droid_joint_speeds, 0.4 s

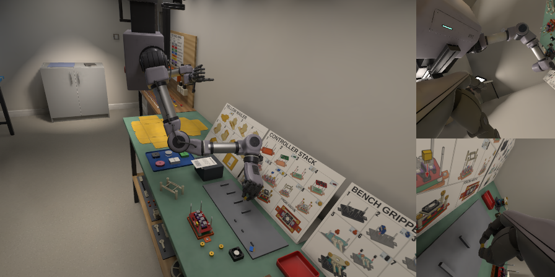R joints 11 27 78 -17 -99 60, 386 -581 82, -41 -9 -91, 21 -98 1, 0, tips 14 36 124, 21 57 125, 5 45 63, -12 42 56, -28 40 51. L joints -11 53 138 158 -36 -166, 358 107 417, 74 -64 18, 66 65 -39, 96, tips 15 12 123, 26 -105 124, 5 -106 125, -16 -106 122, -40 -102 103. Torso joints 539. Base. Camera 7 -1305 727, 24 87 -44, 97 -23 7

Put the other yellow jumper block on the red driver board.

[0.03, 0.25, 0.09, 0.39, 0.16, -0.42, 1.00, 0.000, 0.000, 0.000, 0.000, 0.000, 0.000, 0.000, 0.000, 0.000, 0.000, 0.000, 0.000, 0.000, 0.000, 0.000, 0.00, 0.00, 0.00, 0.00, 0.00, 0.00, 0.00, 0.000, 0.000, 0.000, 0.000, 0.000, 0.000, 0.000, 0.000, 0.000, 0.000, 0.000, 0.000, 0.000, 0.000, 0.000, 0.000, 0.000, 0.000, 0.000]
